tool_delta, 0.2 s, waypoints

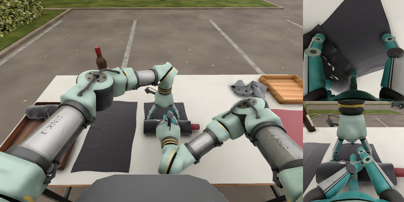R 62 487 395, 0 22 97, 87 49 -11, 28, tips 0 34 129, 13 12 156, -13 7 155. L 57 560 469, 0 100 0, 0 0 100, 142, tips 0 82 146, 71 -41 147, -71 -41 146. Base. Head 0 45. Camera 1397, 0 71 70, 100 0 0

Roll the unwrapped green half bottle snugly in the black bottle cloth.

R497502496500500500505i501500500m494503500 L500493499500500500500t500500500i500500500m500500500 B500500500 E500500
